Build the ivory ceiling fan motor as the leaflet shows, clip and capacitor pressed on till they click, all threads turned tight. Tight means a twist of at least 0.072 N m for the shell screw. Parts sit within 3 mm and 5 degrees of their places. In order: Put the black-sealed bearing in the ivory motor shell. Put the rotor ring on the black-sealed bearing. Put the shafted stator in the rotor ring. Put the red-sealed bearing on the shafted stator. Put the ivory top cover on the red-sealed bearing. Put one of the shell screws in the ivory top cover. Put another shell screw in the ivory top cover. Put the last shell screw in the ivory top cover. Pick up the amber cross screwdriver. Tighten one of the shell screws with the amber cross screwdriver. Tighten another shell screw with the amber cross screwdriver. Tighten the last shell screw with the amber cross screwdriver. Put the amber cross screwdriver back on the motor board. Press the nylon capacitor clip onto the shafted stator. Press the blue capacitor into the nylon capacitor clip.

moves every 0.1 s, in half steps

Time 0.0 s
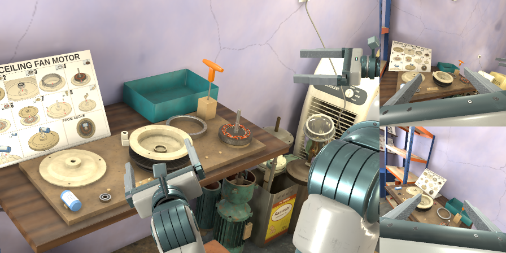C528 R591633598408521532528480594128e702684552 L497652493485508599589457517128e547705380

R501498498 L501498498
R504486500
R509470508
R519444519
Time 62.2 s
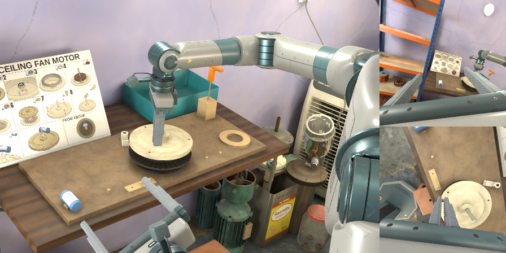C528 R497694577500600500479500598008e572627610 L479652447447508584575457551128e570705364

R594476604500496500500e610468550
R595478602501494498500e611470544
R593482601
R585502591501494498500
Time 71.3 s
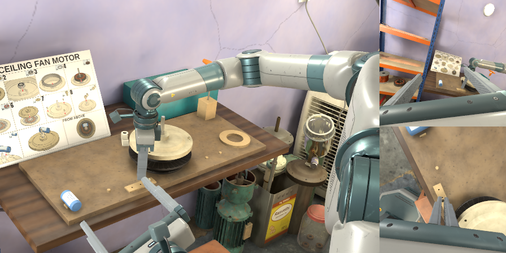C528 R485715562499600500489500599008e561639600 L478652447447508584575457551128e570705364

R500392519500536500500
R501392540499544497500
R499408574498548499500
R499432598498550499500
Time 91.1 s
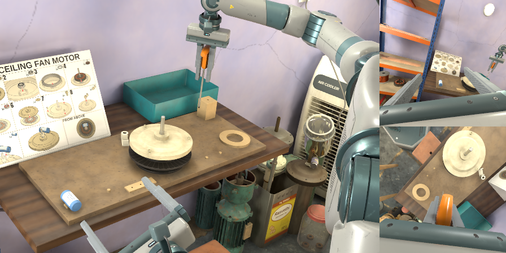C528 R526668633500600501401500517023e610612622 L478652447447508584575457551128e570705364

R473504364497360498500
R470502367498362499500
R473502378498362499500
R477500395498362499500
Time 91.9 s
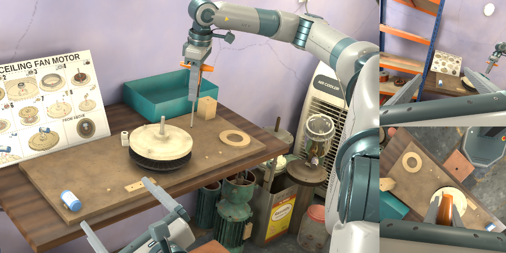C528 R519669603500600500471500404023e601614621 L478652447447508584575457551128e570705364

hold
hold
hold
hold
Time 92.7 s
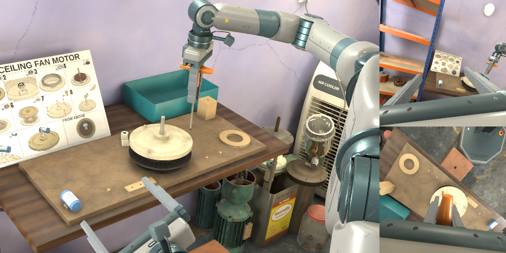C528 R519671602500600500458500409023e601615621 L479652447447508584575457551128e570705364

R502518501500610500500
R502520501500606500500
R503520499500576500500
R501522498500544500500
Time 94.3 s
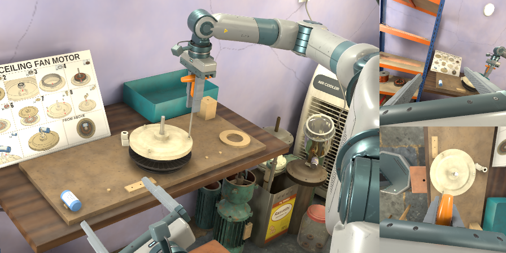C528 R520678602500600500449500586023e602620620 L479652447447508584575457551128e570705364

R500504496499648502500
R500504496499650502500
R500504496500650500500
R499504495500650500500
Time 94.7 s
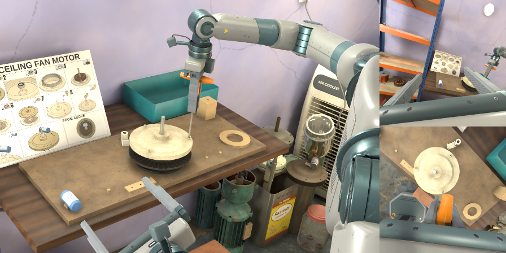C528 R520678602500600500539500592023e602620620 L479652447447508584575457551128e570705364

R498504496500650500500
R499504497500650500500
R499504497499650502500e498504499
R498504499502650501500
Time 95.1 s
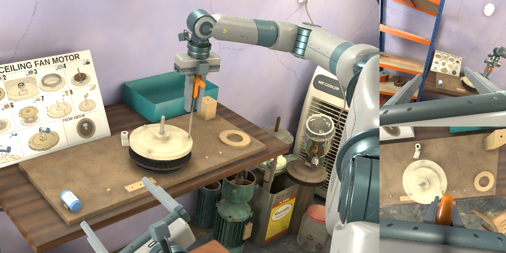C528 R519678601500600500595500532023e601621620 L479652447447508584575457551128e570705364

R498504499502648501500
R498504499500648500500
R500504500500650500500
R500504500500642500500
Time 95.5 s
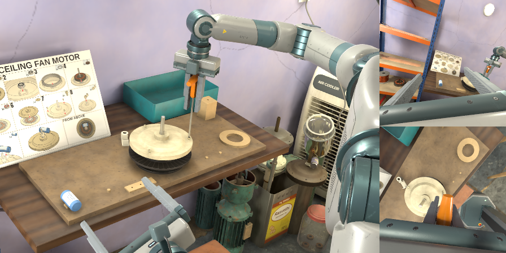C528 R519678601500600500592500462023e601622620 L479652447447508584575457551128e570705364

R500504500502604501500
hold
hold
R501504498500508500500
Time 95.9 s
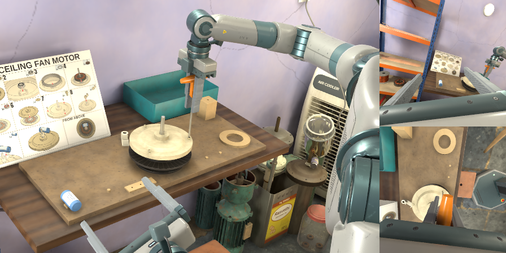C528 R519678601500600500559500419023e601623620 L479652447447508584575457551128e570705364

hold
hold
hold
R501494498
R501484498500490500500
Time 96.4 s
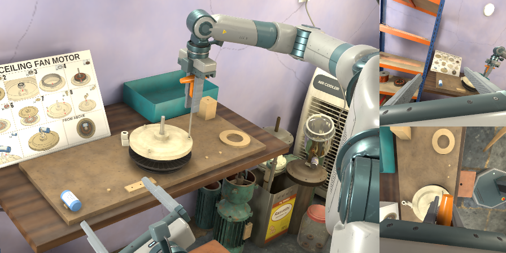C528 R519678601500600500557500418023e601623620 L479652447447508584575457551128e570705364

R501482498500452500500e495486501
R502484497500406500500
R505490496500370500500
R505496496500354500500
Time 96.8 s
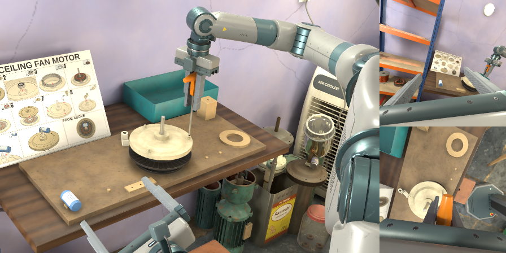C528 R519676602500600500579500439023e601621620 L478652448447508584575457551128e570705364

R504496498500350500500
R504498498500348500500
R504498498500348500500
R505498499499348502500
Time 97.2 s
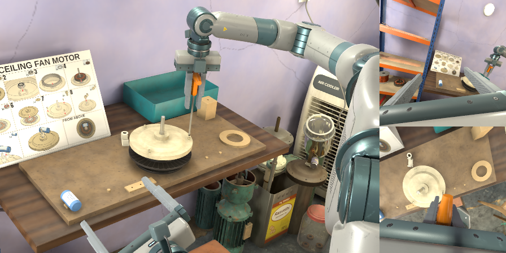C528 R519676601501600500596500528023e601621620 L478652448447508584575457551128e570705364

R505496499499348502500e502492501
R504496500499348502500
R503496499500348500500
R502498501500348500500
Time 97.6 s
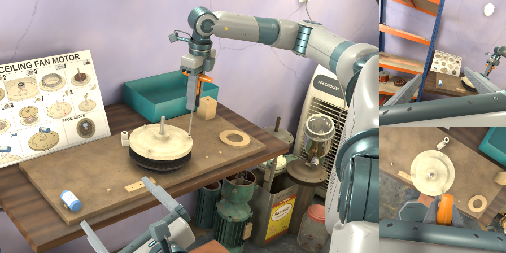C528 R520676602500600500542500591023e602620620 L479652447447508584575457551128e570705364

R502498501500346500500
R502498501500346500500
R502496501500346500500e497492501
R500496500500348500500
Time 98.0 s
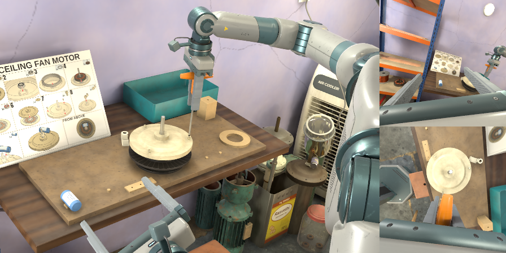C528 R520676602500600500459500591023e602619620 L478652448447508584575457551128e570705364

R500496500500348500500
R498498499499348502500
R498498499499346502500
R498496499500346500500
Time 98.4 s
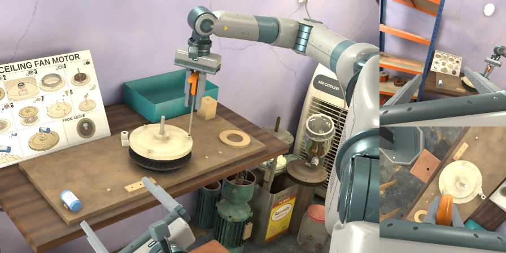C528 R519676602500600500404500529023e602618620 L478652447447508584575457551128e570705364

R499496497500346500500
R499496497500354500500e491492499
R499498497500394500500
hold
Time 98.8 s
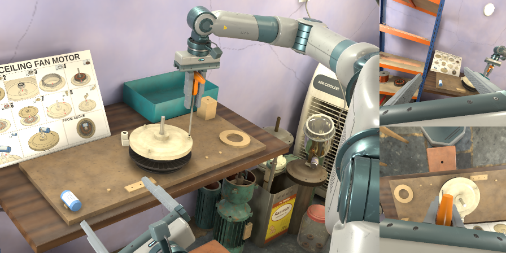C528 R519676602500600500413500451023e602618620 L478652447447508584575457551128e570705364

hold
hold
hold
R502496497
R502496497500498500500
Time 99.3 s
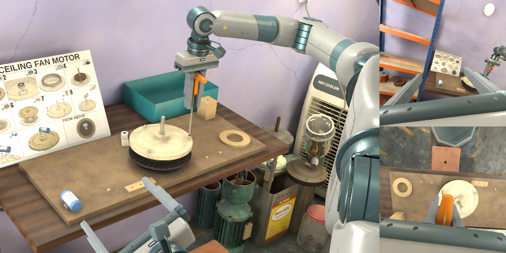C528 R519676602500600500418500443023e601617620 L478652447447508584575457551128e570705364

R502498497
R502506497
R502516497500508500500
R504516498502548501500
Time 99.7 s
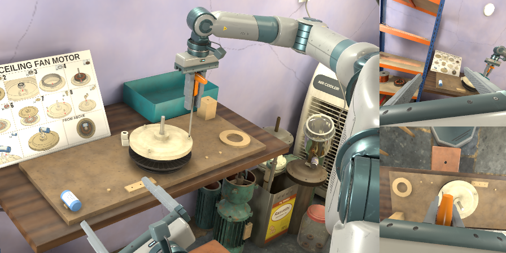C528 R519677602500600500418500443023e602618620 L479652447447508584575457551128e570705364

R504508498502594501500
R504502498500630500500
R503502499500646500500
R504502498498652499500
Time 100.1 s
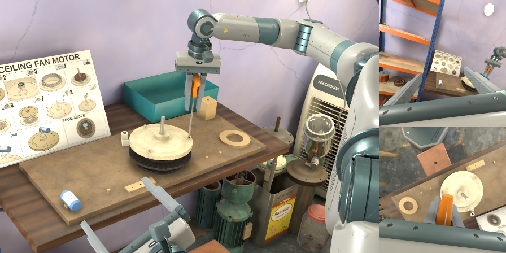C528 R519678602500600500400500499023e602619620 L479652447447508584575457551128e570705364

R504502498500652500500
R504502498500654500500e500502500
R502502497500654500500
R502502497500654500500
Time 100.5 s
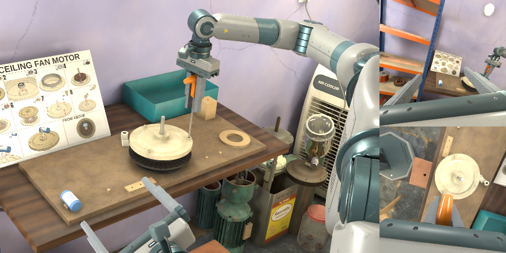C528 R520678602500600500434500575023e602619620 L479652447447508584575457551128e570705364

R502502497500654500500
R502502497500654500500
R500502496500654500500
R500502496500654500500
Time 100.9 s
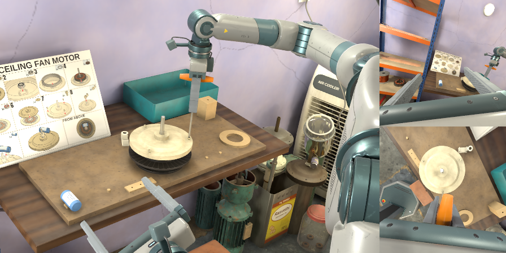C528 R520678602500600500513500599023e602620620 L479652447447508584575457551128e570705364

R500502496502654501500
R500502496502654501500e500500500
R499502497500654500500
R499502497500654500500
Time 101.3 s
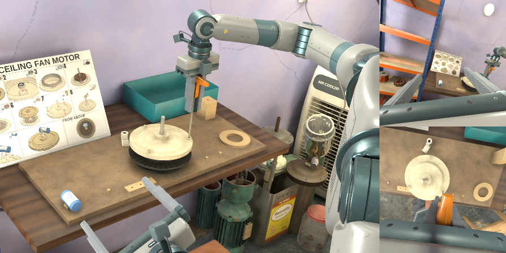C528 R520678601500600500577500564023e602621620 L479652447447508584575457551128e570705364

R498502499500654500500
R498502499500654500500
R498502499500654500500
R500502500500654500500
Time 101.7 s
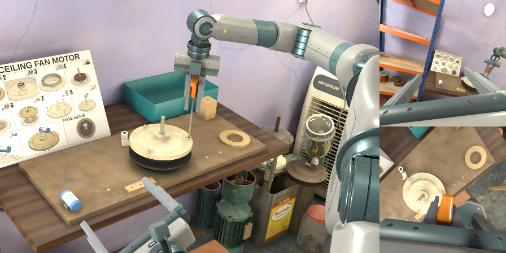C528 R519678601500600500596500473023e601622620 L479652447447508584575457551128e570705364

R500500500502646501500
R501492498502606501500
R501484498500554500500
R501482498500478500500
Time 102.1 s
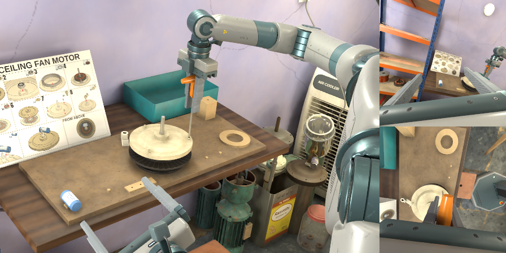C528 R519678602500600500561500421023e601623620 L478652448447508584575457551128e570705364

R502486497500414500500
R502492497500372500500e499490502
R502496497500354500500e499488502
R504496498500350500500
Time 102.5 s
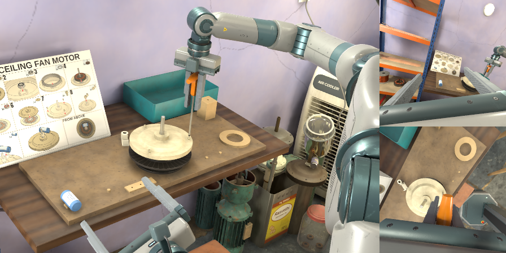C528 R519676602500600500594500466023e601621620 L479652447447508584575457551128e570705364

R504498498500348500500
R504496498502348501500
R504496498502348501500
R503496499500348500500
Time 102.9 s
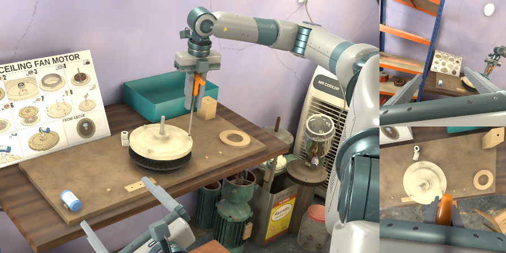C528 R519676601500600500588500548023e601620620 L478652448447508584575457551128e570705364

R504498500500348500500
R504498500500348500500
R503498499500348500500
R503496499500346500500
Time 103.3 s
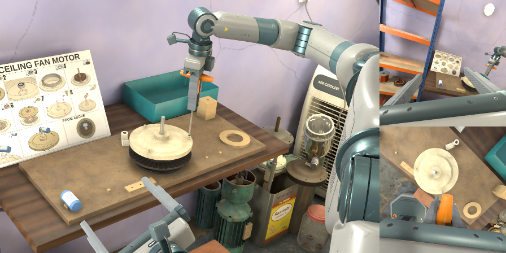C528 R520676602500600500522500598023e602620620 L478652448447508584575457551128e570705364

R500496500500346500500e499488502
R500498500500346500500
R500498500500348500500
R500496500500348500500
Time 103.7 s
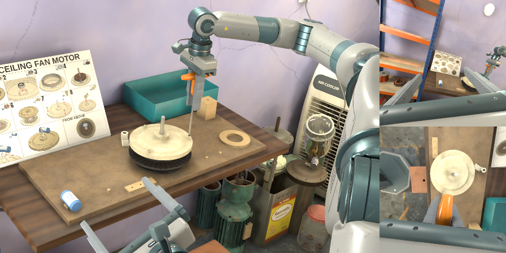C528 R520676602500600500440500580023e602619620 L478652447447508584575457551128e570705364

R500496500500348500500
R500496500500346500500
R499498497500346500500
R499498497500346500500
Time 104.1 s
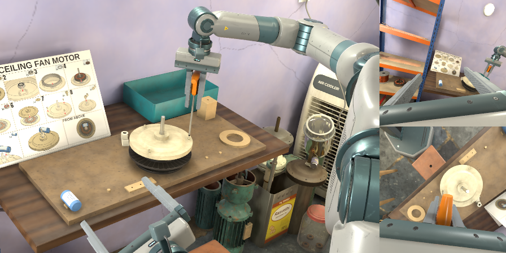C528 R519676602500600500400500507023e602618620 L479652447447508584575457551128e570705364

R499498497500356500500
R499496497501394498500
hold
hold
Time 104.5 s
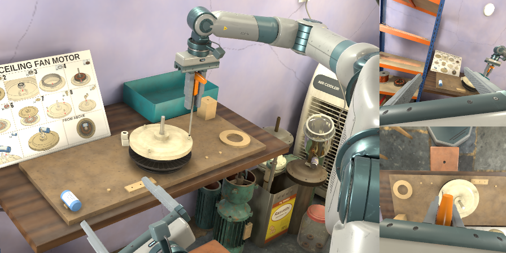C528 R519676602500600500415500448023e601618620 L479652448447508584575457551128e570705364

hold
R502498497500498500500
hold
hold
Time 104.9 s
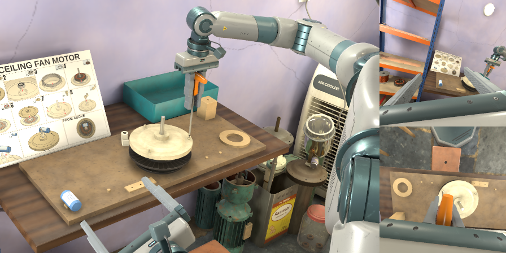C528 R519676602501600500418500443023e601618620 L479652447447508584575457551128e570705364

R501506498
R502514497499508502500
R502516497500546500500
R502510497502592501500e500502500
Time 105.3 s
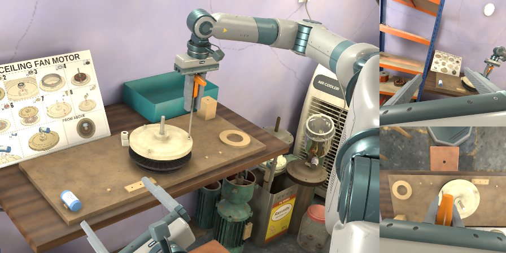C528 R519678602500600500415500448023e602619620 L478652447447508584575457551128e570705364

R502504497500630500500e500500500
R502504497500646500500
R502504497499652502500
R502506497499654502500
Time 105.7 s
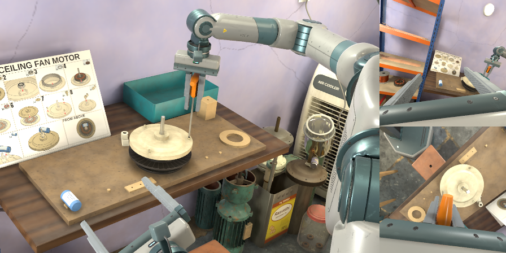C528 R519678602500600501402500520023e601619620 L479652447447508584575457551128e570705364

R502504497499654502500
R502504497499654502500
R502504497499654502500
R500504496499654502500
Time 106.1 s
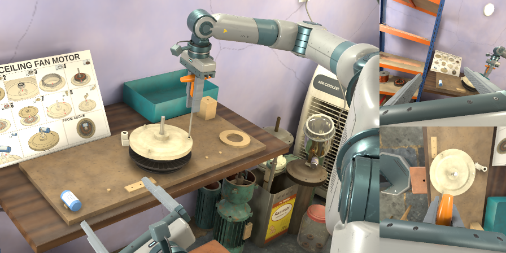C528 R519678602501600500461500592023e601620620 L479652447447508584575457551128e570705364

R500504496500654500500e500502500
R500504496502654501500
R500504496502654501500
R500504496501654503500
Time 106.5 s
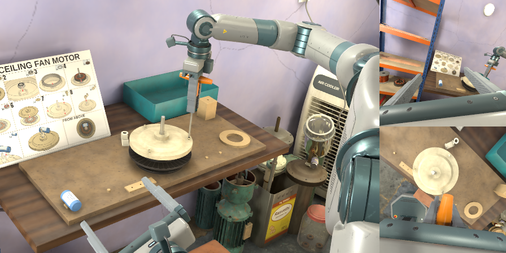C528 R519678602501600500544500590023e601621620 L478652447447508584575457551128e570705364

R499504497501654503500
R499504497501654503500
R499504497500654500500
R498504499500654500500
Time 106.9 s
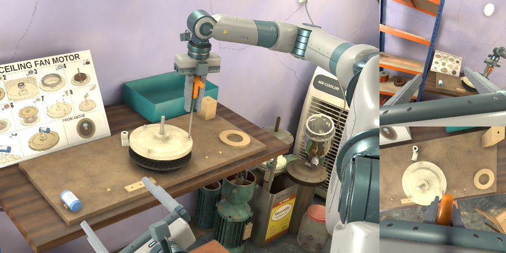C528 R519678601500600500593500536023e601622620 L479652447447508584575457551128e570705364

R498504499500654500500
R498504499502654501500e498504499
R499504497502654501500
R501502498502646501500
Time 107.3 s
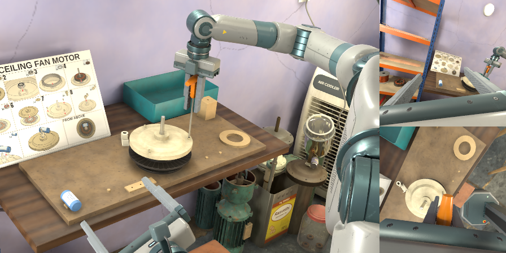C528 R519678601500600500583500444023e601623620 L479652447447508584575457551128e570705364

R500494500500606500500
R501486498500554500500
R501484498500478500500
R502484497502414501500
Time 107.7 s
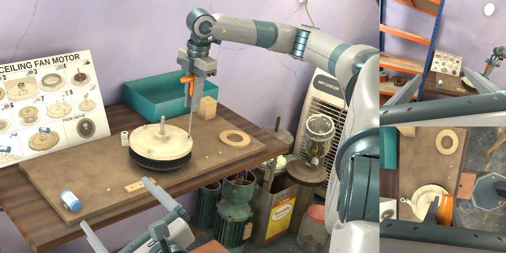C528 R519677602500600500567500426023e601623620 L478652448447508584575457551128e570705364

R503490495500372500500
R502494497500354500500
R502496497500350500500
R503498499500348500500
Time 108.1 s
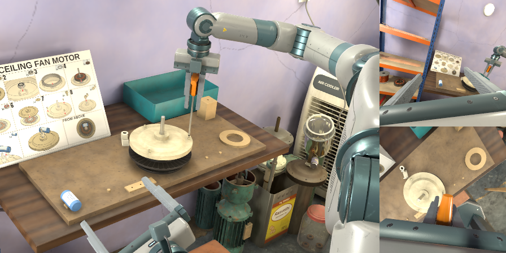C528 R519677601500600500600500497023e601622620 L478652447447508584575457551128e570705364

R504498498500348500500e503492502
R504498498500348500500
R504496498499348502500
R503496499499348502500
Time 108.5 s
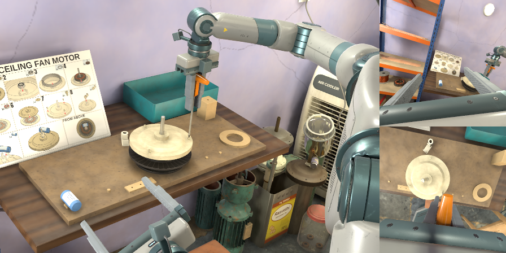C528 R519677601500600500568500573023e601621620 L479652447447508584575457551128e570705364

R502496501499348502500
R502498501500348500500
R503498499500346500500
R501498498500346500500e497492501
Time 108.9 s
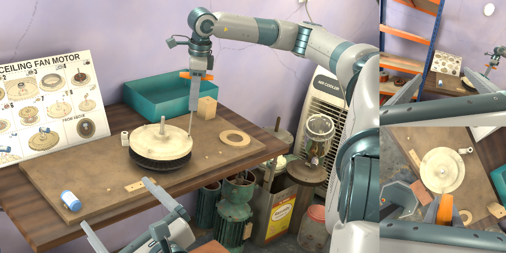C528 R519677602500600500490500599023e602621620 L479652448447508584575457551128e570705364

R501496498500346500500
R501496498500348500500
R500496500500348500500
R500498500500348500500
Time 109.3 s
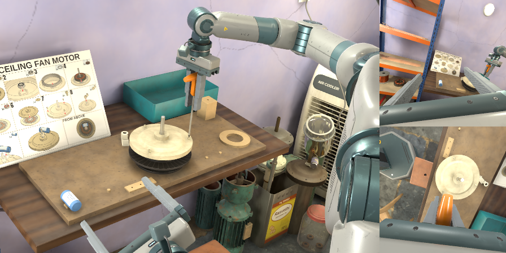C528 R519677602500600500418500558023e602619620 L479652447447508584575457551128e570705364

R500498500500346500500
R499498497500346500500
R499496497500346500500
R499496497500356500500e497494501
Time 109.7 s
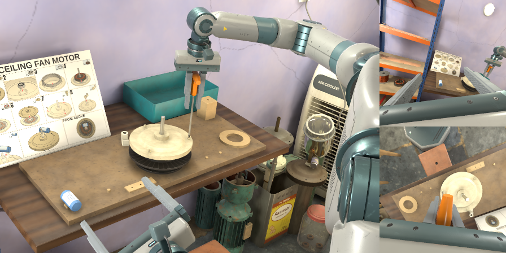C528 R519677602500600500403500476023e601619620 L478652447447508584575457551128e570705364

R501496498500394500500
hold
hold
hold
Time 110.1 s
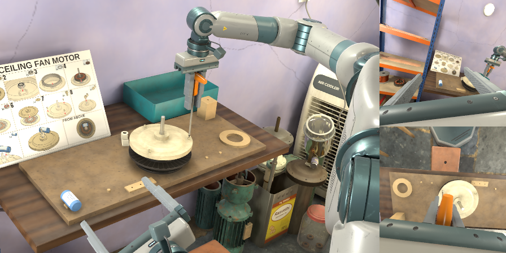C528 R519677602500600500418500443023e601618620 L479652447447508584575457551128e570705364

hold
hold
R500506496
R500514496500506500500
R502516497500546500500
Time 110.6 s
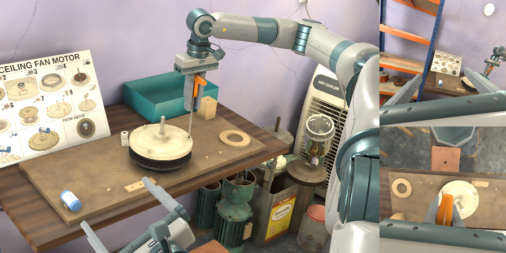C528 R519678602500600500417500444023e601619620 L479652447447508584575457551128e570705364

R504508498502592501500
R502504497500630500500
R502504497500646500500
R502502497499652502500
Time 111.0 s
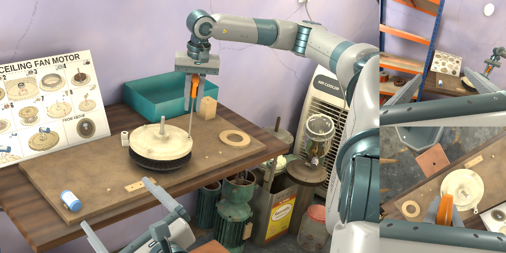C528 R519678602500600500400500499023e601620620 L479652447447508584575457551128e570705364

R502502497499652502500e500500500
R502502497499654502500
R502502497499654502500
R500502496499654502500
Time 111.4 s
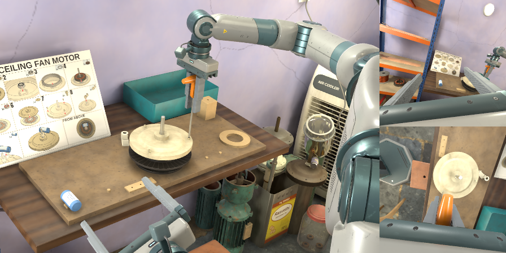C528 R519678602500600500442500582023e601620620 L479652447447508584575457551128e570705364

R500502496499654502500
R500502496500654500500
R500504496502654501500
R500502496502654501500
